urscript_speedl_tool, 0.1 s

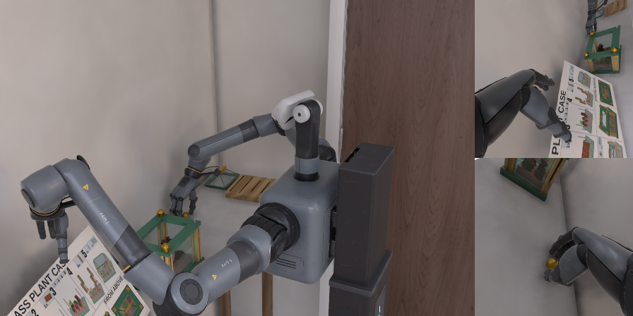R -215 998 1836, 0 100 0, -68 0 -73, 36, tips 17 21 123, 26 72 125, 6 73 125, -13 40 67. L -422 682 1122, 0 100 1, 37 1 -93, 96, tips 17 13 122, 29 -106 123, 6 -107 125, -18 -107 121. Camera 1015, -1 39 92, 100 3 0

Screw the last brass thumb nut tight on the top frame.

speedl(in_tool([0.000, 0.000, 0.000, 0.00, 0.00, 0.00]), a=5) # right
rq_move(184) # right
set_thumb([0.000, 0.000, 0.000]) # right
set_index([0.000, 0.000, 0.000]) # right
set_middle([0.000, 0.000, 0.000]) # right
set_ring([0.000, 0.000, 0.000]) # right
speedl(in_tool([0.000, 0.000, 0.000, 0.00, 0.00, 0.00]), a=5) # left
rq_move(0) # left
set_thumb([0.000, 0.000, 0.000]) # left
set_index([0.000, 0.000, 0.000]) # left
set_middle([0.000, 0.000, 0.000]) # left
set_ring([0.000, 0.000, 0.000]) # left
